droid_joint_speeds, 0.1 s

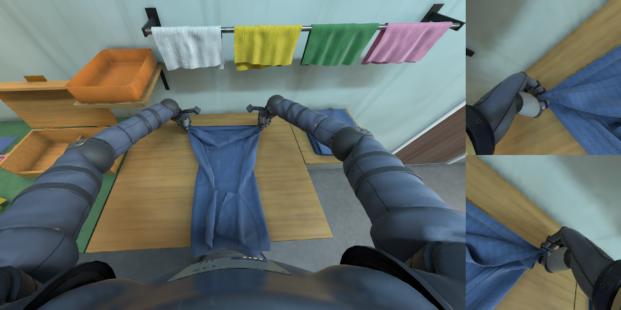R joints 68 21 -81 49 56 -50 36, 724 -186 853, -10 0 -100, 100 0 -10, 0, tips 16 42 122, 21 57 125, 4 56 124, -12 53 122, -28 55 109. L joints 67 23 -79 50 56 -51 34, 722 203 852, -10 -1 -100, -100 0 10, 0, tips 16 -43 122, 21 -57 125, 5 -58 124, -12 -54 122, -28 -56 109. Torso joints 743. Base. Head -3 54. Camera 123 -3 1445, 58 -3 -81, -5 -100 0

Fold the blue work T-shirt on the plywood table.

[-0.07, -0.10, 0.02, -0.24, 0.02, 0.14, -0.12, 0.99, 0.000, 0.000, 0.000, 0.000, 0.000, 0.000, 0.000, 0.000, 0.000, 0.000, 0.000, 0.000, 0.000, 0.000, 0.000, -0.06, -0.11, 0.03, -0.26, 0.04, 0.14, -0.15, 1.00, 0.000, 0.000, 0.000, 0.000, 0.000, 0.000, 0.000, 0.000, 0.000, 0.000, 0.000, 0.000, 0.000, 0.000, 0.000, 0.000, 0.000, 0.000, 0.00, 0.00, 0.00]
